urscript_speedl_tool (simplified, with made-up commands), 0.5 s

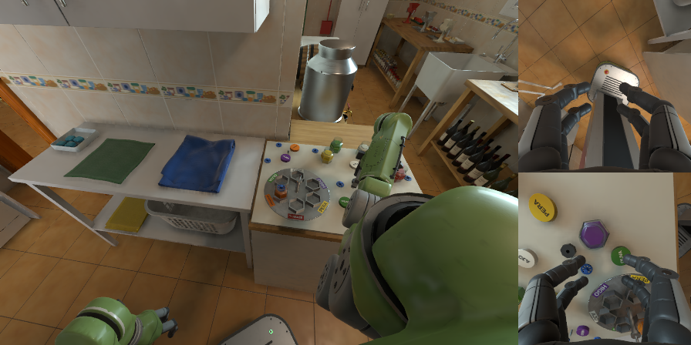R 398 589 496, -1 100 -1, -46 -1 -89, 53, tips 18 -35 147, 18 34 147, -18 34 147, -18 -34 147. L -264 657 25, 0 100 0, 67 0 74, 40, tips 18 28 147, 18 -28 146, -18 -28 146, -18 28 147. Base. Camera 711, 0 74 68, 100 0 0

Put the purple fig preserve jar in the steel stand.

right: speedl(in_tool([0.077, -0.037, 0.011, 0.00, 0.00, 0.00]), a=5)
right: rq_move(147)
right: set_thumb([0.000, 0.000, 0.000])
right: set_index([0.000, 0.000, 0.000])
right: set_middle([0.000, 0.000, 0.000])
right: set_ring([0.000, 0.000, 0.000])
left: speedl(in_tool([0.000, 0.000, 0.000, 0.00, 0.00, 0.00]), a=5)
left: rq_move(175)
left: set_thumb([0.000, 0.000, 0.000])
left: set_index([0.000, 0.000, 0.000])
left: set_middle([0.000, 0.000, 0.000])
left: set_ring([0.000, 0.000, 0.000])
set_base([0.000, 0.000, 0.000])
